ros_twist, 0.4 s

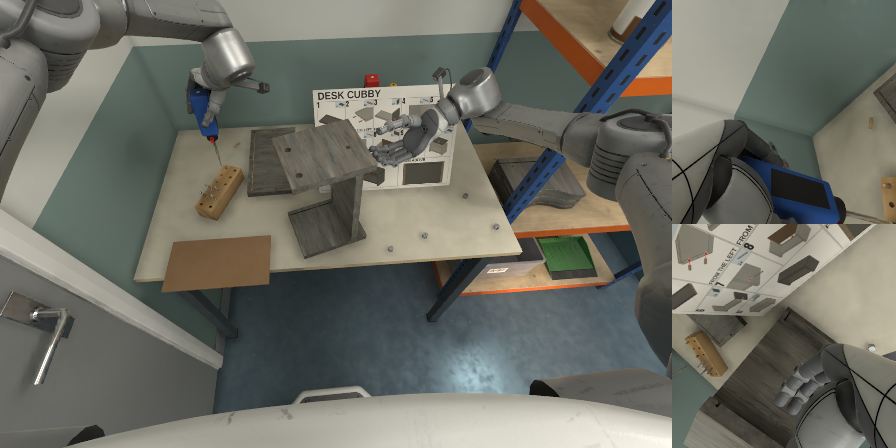R 675 -154 1083, -25 96 9, 0 9 -100, 44, tips 14 20 134, 25 80 135, 6 81 135, -11 81 131. L 812 264 1076, -13 48 -86, -94 -35 -5, 35, tips 14 -25 133, 25 -74 136, 5 -77 137, -11 -68 132. Base. Head -5 56. Camera 131 -7 1570, 55 -5 -83, -9 -100 0

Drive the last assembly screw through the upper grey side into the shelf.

right_twist: {linear: {x: 0.000, y: 0.000, z: 0.000}, angular: {x: 0.00, y: 0.00, z: 0.00}}
right_gripper: {position: 0.044}
right_thumb: {thumb_x: 0.000, thumb_y: 0.000, thumb_z: 0.000}
right_index: {index_x: 0.000, index_y: 0.000, index_z: 0.000}
right_middle: {middle_x: 0.000, middle_y: 0.000, middle_z: 0.000}
right_ring: {ring_x: 0.000, ring_y: 0.000, ring_z: 0.000}
left_twist: {linear: {x: 0.001, y: 0.057, z: -0.070}, angular: {x: -0.06, y: 0.03, z: 0.13}}
left_gripper: {position: 0.020}
left_thumb: {thumb_x: -0.002, thumb_y: 0.001, thumb_z: 0.000}
left_index: {index_x: 0.000, index_y: -0.007, index_z: 0.006}
left_middle: {middle_x: 0.000, middle_y: 0.000, middle_z: 0.000}
left_ring: {ring_x: 0.000, ring_y: 0.023, ring_z: -0.008}
cmd_vel: {linear: {x: 0.000, y: 0.000}, angular: {z: 0.000}}
head: {pan: 0.00, tilt: 0.00}
